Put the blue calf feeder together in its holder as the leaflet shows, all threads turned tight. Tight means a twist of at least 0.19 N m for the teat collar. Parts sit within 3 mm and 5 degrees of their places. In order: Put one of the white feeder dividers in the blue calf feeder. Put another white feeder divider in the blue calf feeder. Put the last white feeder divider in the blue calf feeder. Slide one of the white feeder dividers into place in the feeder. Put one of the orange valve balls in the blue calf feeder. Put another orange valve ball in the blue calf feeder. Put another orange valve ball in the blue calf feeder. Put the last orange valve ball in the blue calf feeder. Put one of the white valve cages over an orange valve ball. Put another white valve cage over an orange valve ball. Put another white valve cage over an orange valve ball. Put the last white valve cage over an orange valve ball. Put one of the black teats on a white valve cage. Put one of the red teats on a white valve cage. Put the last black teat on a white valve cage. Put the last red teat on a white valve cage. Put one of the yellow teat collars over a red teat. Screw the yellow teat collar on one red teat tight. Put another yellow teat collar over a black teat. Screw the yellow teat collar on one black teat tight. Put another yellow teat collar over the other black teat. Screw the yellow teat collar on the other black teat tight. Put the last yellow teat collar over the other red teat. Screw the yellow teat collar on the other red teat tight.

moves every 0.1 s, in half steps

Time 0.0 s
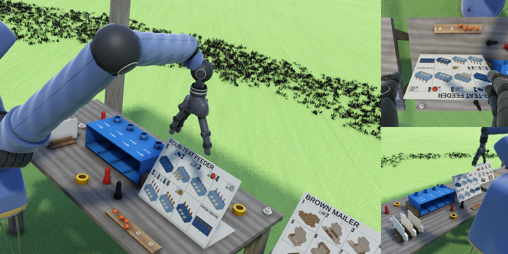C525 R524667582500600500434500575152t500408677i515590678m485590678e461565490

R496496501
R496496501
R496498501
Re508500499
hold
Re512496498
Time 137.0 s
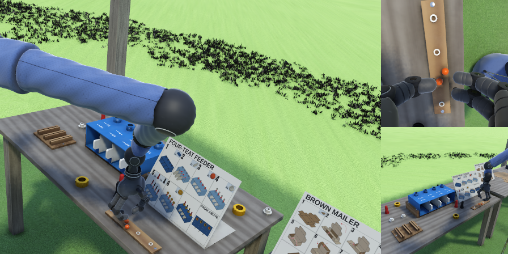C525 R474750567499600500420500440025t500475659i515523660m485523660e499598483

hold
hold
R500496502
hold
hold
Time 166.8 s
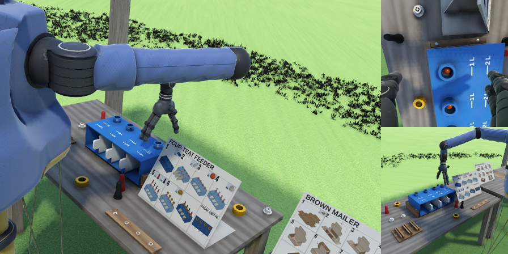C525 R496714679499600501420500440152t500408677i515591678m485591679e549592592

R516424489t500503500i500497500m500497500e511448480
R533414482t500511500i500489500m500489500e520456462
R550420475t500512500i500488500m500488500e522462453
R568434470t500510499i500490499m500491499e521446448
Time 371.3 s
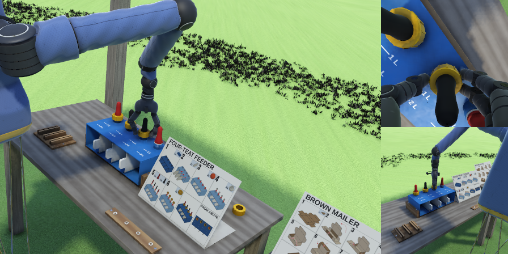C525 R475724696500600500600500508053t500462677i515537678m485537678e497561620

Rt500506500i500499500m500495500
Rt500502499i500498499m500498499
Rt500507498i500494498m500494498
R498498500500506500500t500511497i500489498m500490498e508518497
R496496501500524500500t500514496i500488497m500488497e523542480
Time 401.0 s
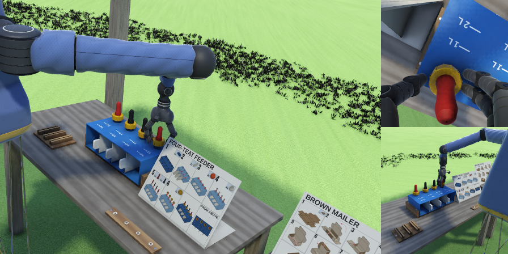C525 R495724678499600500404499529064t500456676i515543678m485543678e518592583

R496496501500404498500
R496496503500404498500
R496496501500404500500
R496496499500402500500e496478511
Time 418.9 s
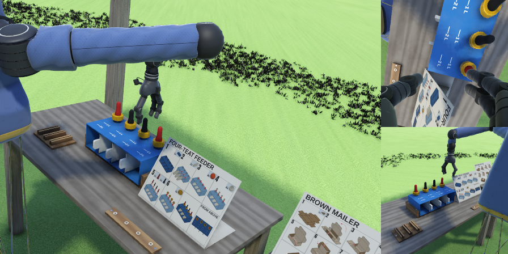C525 R478687661500600500555500584079t500448677i515550678m485550678e519570567

hold
hold
hold
hold
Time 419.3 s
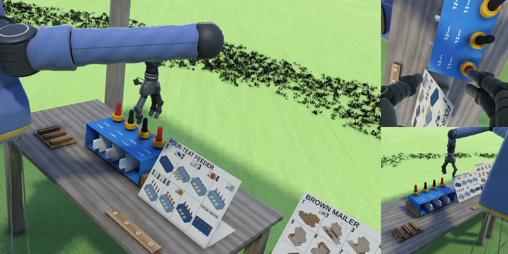C525 R478687661500600500555500584079t500448677i515550678m485550678e519570567

hold
hold
hold
hold
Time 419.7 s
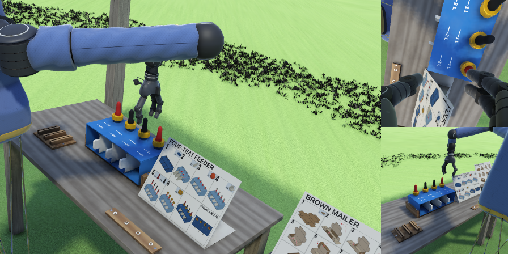C525 R478687661500600500555500584079t500448677i515550678m485550678e519570567

done
